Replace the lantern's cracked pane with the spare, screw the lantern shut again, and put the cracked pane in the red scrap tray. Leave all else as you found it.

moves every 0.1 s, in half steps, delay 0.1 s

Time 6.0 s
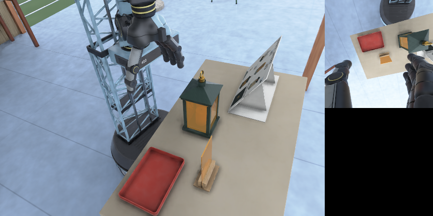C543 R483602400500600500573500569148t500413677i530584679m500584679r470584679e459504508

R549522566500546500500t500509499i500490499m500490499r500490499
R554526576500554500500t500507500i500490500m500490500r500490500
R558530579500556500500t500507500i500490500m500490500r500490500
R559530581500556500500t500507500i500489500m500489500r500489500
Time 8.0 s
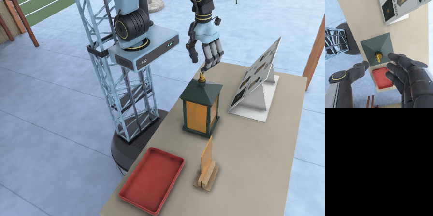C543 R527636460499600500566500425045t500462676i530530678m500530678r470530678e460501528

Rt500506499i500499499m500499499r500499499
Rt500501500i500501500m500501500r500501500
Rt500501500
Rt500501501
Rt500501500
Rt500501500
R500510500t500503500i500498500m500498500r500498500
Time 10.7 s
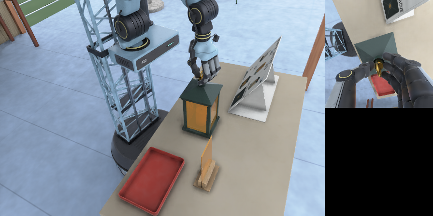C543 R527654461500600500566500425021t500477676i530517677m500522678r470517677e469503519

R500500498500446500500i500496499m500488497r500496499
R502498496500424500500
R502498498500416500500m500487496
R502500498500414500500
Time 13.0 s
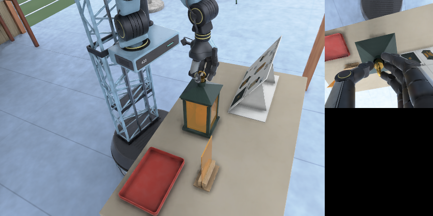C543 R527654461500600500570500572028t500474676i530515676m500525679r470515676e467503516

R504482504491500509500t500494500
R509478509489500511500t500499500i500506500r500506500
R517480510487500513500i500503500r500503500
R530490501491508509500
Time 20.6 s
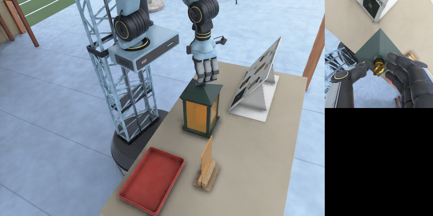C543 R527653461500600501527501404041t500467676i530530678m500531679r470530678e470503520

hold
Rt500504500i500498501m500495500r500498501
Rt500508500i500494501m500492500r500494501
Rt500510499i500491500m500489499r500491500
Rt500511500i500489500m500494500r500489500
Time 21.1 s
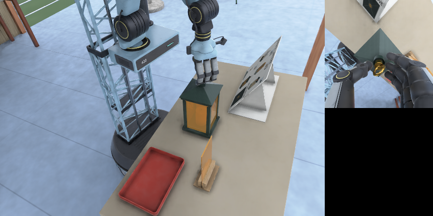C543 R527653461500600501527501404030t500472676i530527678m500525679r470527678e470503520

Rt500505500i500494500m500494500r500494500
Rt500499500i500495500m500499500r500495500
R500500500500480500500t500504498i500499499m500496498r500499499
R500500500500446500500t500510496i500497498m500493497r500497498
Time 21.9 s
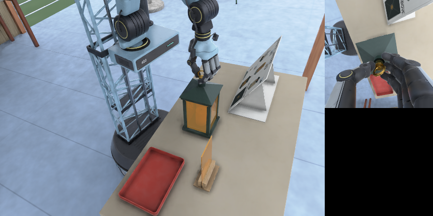C543 R526654461500600500575500434021t500478675i530515676m500522678r470515676e469503519

R502500496500416500500
R502500496500416500500
R502498496500414498500
R504498498500414498500t500512496
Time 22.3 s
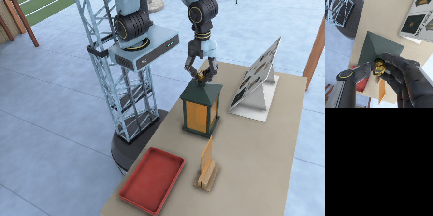C543 R526654461500600500600500491021t500478675i530514676m500522678r470514676e468503519

R504500498500416500500
R504500498500416500500
R504500498500414500500
R504498498500414498500
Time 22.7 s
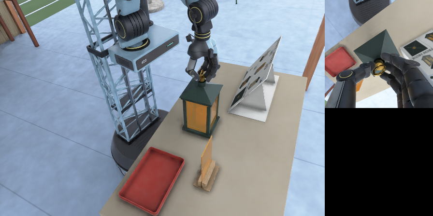C543 R526653461500600500585500552021t500478675i530514676m500522678r470514676e467503518

R504500500500414498500
R504500500500416500500
R504500500500416500500
R504500500502414500500
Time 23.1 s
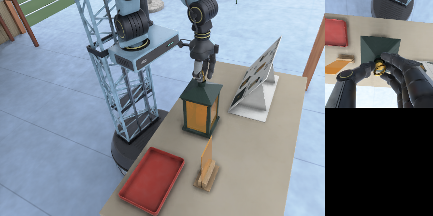C543 R526653460500600500538500593021t500479675i530514676m500523679r470514676e466503517

R502498502502428500500
R504496502500462500500
R502492502500488498500
R502488502
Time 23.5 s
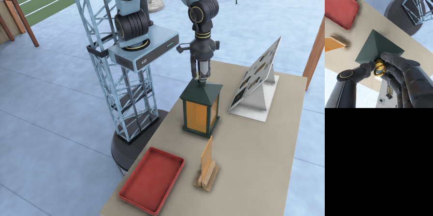C543 R526653460500600500497500600021t500479675i530514676m500523679r470514676e465503516

R502488502i500499500m500487496r500499500
R502492502
Rt500507498i500500501m500487496r500500501
Rt500502499i500503501m500489496r500503501
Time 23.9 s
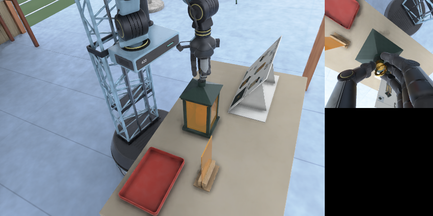C543 R527651461500600500497500600020t500481675i530513676m500524679r470513676e464503517

Rm500489497
R500492500500502500500t500503499
R500478502500504500500m500491497
R503466510500508500500
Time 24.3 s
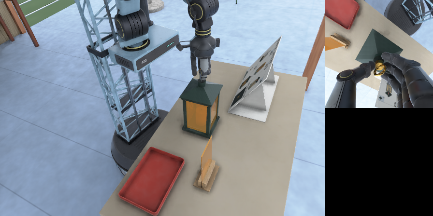C543 R527650461500600500498500600021t500478676i530516677m500523679r470516677e464503518

R511466527500514502500t500506498
R519478546500518502500t500507498i500499500m500491497r500499500
R527502567500522500500t500509497i500498500m500490497r500498500
R531524580500526500500t500510496m500489496
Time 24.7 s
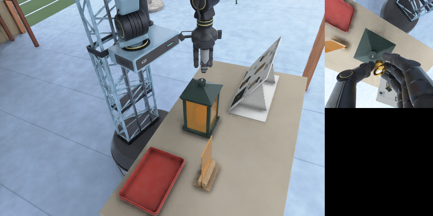C543 R530644468500600500509500600021t500479676i530515677m500523679r470516677e462501524

R533544584500530500500t500511496i500498499m500488496r500498499
R534560578500530500500t500512496i500497499m500487496r500498499
R530568574500530500500t500511496i500498499r500498499
R527574567502530498500m500485495
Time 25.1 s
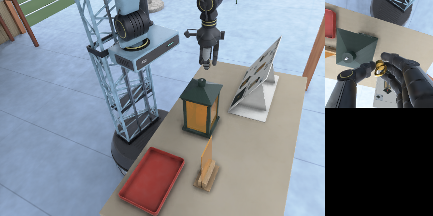C543 R537655485499600499530501595020t500481675i530513676m500524679r470513676e465502524

R523580561502532498500i500499500m500484495
R522586555500532498500
R521590549500530498500
R517594544500530500500
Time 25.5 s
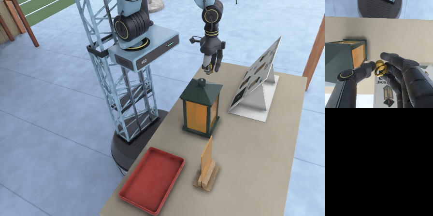C543 R542673498500600500552500585020t500481675i530512676m500524679r470513676e479506517

R512596536500530500500
R511598529500530498500
R509600525500532498500
R508602519500532498500
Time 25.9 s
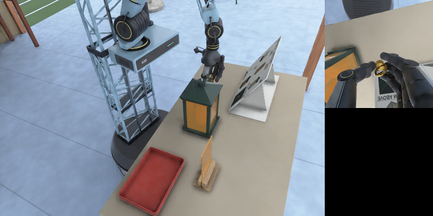C543 R544694506499600500570500571020t500481675i530512676m500524679r470513676e501515512

R507600513498530498500
R501592506498526500500
R500578502500518500500
R500564500500512498500t500509497r500499500
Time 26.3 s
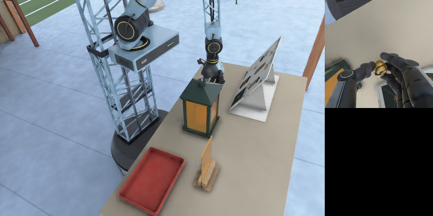C543 R545715509499600500583501555020t500481675i530512676m500524679r470512676e525530513

R500546498
R500530500
R500518500
R500512500
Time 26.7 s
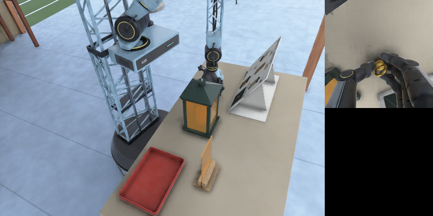C543 R545724509500600501585500552020t500481675i530512676m500524679r470512676e535540511

hold
hold
hold
Rt500508497
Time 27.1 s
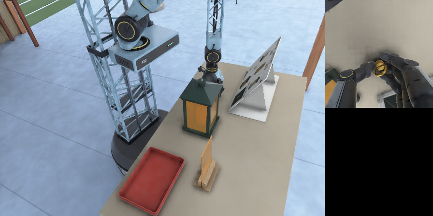C543 R546725509500600500585500552020t500481675i530512676m500524679r470512676e536541511

Rt500505499m500490497
Rt500501500m500498500
Rt500499500i500501500m500501500r500501500
hold
Rt500499499i500502500m500501499r500502500
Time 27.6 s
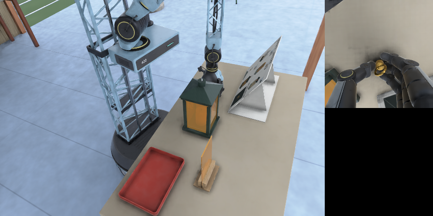C543 R545725509500600500585500552023t500479676i530512676m500526680r470512676e536541511

Ri500502500r500502500
Rt500496499i500505500m500504499r500505500
Rt500491500i500512501m500506499r500511501
Rt500491501i500514502r500514502
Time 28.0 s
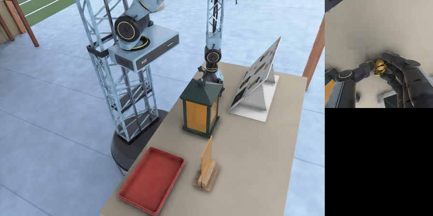C543 R545725509500600500585500552028t500477675i530515676m500528679r470516676e536541511

Rm500502500
Ri500506501m500499500r500507501
hold
Ri500502500
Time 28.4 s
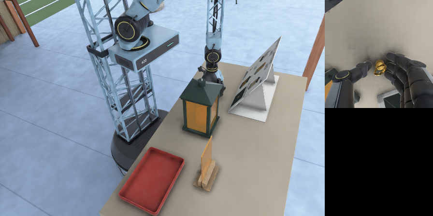C543 R546725509500600500585500552038t500469676i530528678m500530678r470528678e536541511

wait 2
R498482500t500497500i500503500m500502500r500503500
R498462500t500494500i500505500m500504500r500506500
R500438500500502500500m500504500
R500422498500508500500i500503500
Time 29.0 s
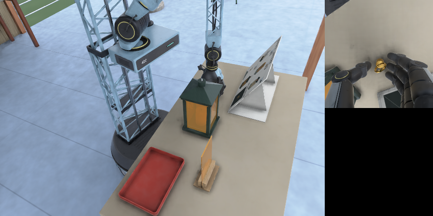C543 R545722509500600500585500552042t500467676i530531678m500532678r470532678e533537512

R498406496500518500500
R497398492500526498500
R495394487502530498500
R492396481502532500500e392432530
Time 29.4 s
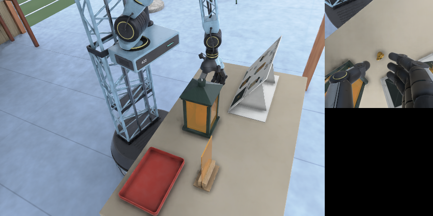C543 R545702508501600500591499542048t500463676i530534678m500534678r470535678e514522515

R489396475502532500500
R487398472500532498500
R484400462500532498500
R483404456502532500500
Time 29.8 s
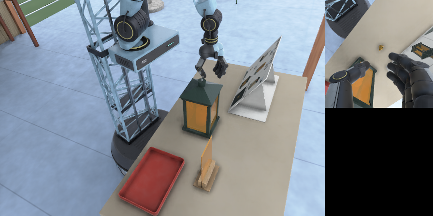C543 R543680503503600500598497519048t500463676i530534678m500534678r470535678e490508522

R479408449502534500500
R476412441500534498500
R473418435498532498500
R472424430500532500500
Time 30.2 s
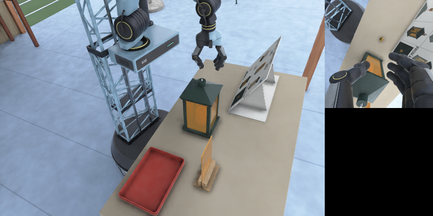C543 R539659493505600500600495495048t500463676i530534678m500534678r470535678e470502528

R468432422500532500500
R465442416498532500500
R465458416498530500500
R467478420498526500500
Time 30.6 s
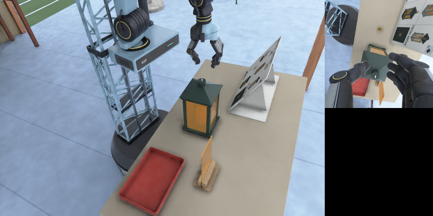C543 R532644476507600499596493472048t500463676i530534678m500534678r470535678e459500532

R473502435498522500500
R479520451498518500500
R489526473498514500500
R497524490500510500500
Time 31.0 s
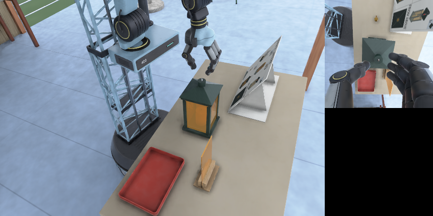C543 R526643462507600497590492456048t500463676i530534678m500534678r470535678e460501529

R500512498
R500504500
hold
hold
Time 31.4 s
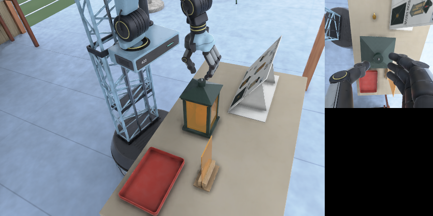C543 R526647461507600497587492452048t500463676i530534678m500534678r470535678e463501527

R500514500
R500528500
R500542500
R500546502
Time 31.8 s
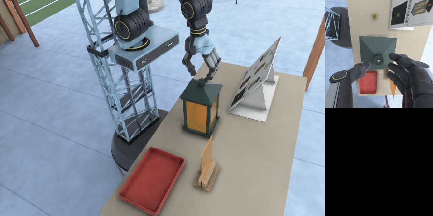C543 R526651461507600497588492452048t500463676i530534678m500534678r470535678e465501525

R498542502
R500532500498500500500
R500522500
R500514500
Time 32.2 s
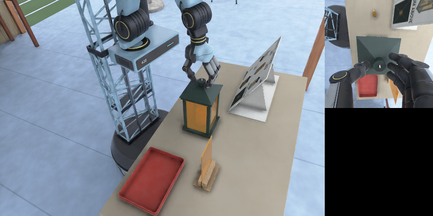C543 R526659461507600496588492452048t500463676i530534678m500534678r470535678e470503521

R498508500
hold
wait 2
Rt500504500i500497500m500496500r500497500
Rt500507500i500493500m500492500r500494500
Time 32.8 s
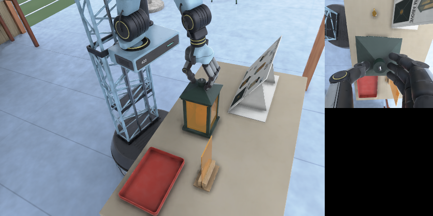C543 R526661461507600496588492452048t500463676i530534678m500534678r470535678e472503520

Rt500510500i500490500m500489500r500491500
Rt500512500i500489500m500489500r500489500
Rt500512500i500489500m500500499r500489500
Rt500499500i500494500m500502499r500489500
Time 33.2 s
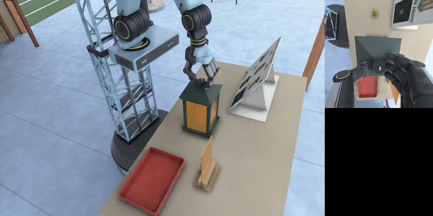C543 R526661461507600496588492452032t500471676i530525678m500527679r470526678e472503520

Rt500507497i500500499m500492497r500500499
Rt500512495i500498498m500485496r500500498
Rt500519492i500495497m500483496r500498497
Rt500518493
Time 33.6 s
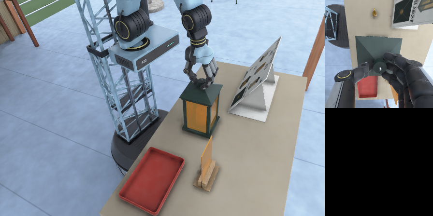C543 R526661461507600496588492452031t500474676i530520677m500529678r470520677e472503520

Ri500496499m500482496r500496500
R500490500m500481495r500498500
R500478500
R500462500t500516494i500499500m500480495r500499500
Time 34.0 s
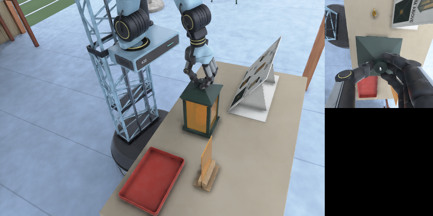C543 R526660461507600496588492452030t500476675i530514675m500530679r470516675e471503520

R502446498
R502434498
R502430498i500499500m500478494r500499500
R500436500
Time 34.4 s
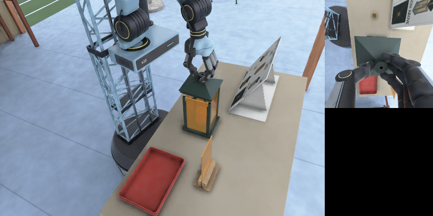C543 R526650461507600496587492452030t500477675i530514675m500531680r470515675e464501525

R500446500i500499500m500476493r500499500
R500458500
R500472500
R500484500
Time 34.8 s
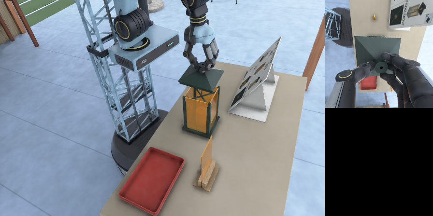C543 R526639461507600496588492452030t500478675i530513675m500531680r470514675e457500531

hold
hold
R500498500
hold
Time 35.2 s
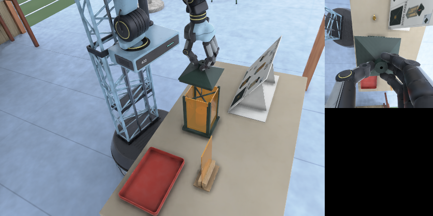C543 R526637461507600496588492452030t500478675i530513675m500531680r470514675e457500531

R504488498
R509474493
R526462483
R548460469
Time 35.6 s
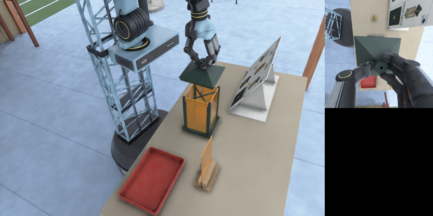C543 R527633460507600496588492452030t500478675i530513675m500531680r470514675e456500532

R571472456500500498500
R584490449498500498500
R584514447498500498500
R582538449
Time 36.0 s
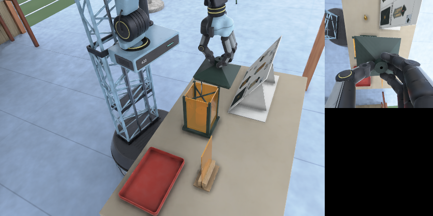C543 R543629451508600496588491452030t500478675i530513675m500531680r470514675e465501526

R574558452498500496500
R565574459
R552584468
R543592473496500496500t500515495i500499500m500475492r500499500
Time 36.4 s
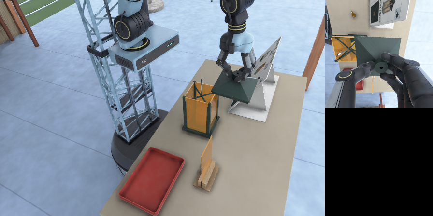C543 R558643441508600496587491452030t500478675i530513675m500531680r470514675e483508513

R537596476
R528598481
R524602487e561544457
R517604490498500496500e557546458
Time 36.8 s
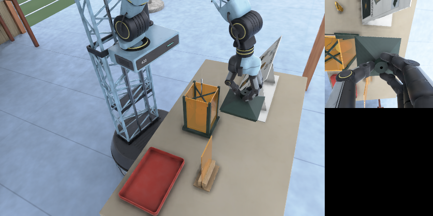C543 R566664436510599495587489452030t500478675i530512675m500531680r470513675e497516502

R513604491496500496500e551548455
R509604493
R507606495
R504604498498500496500
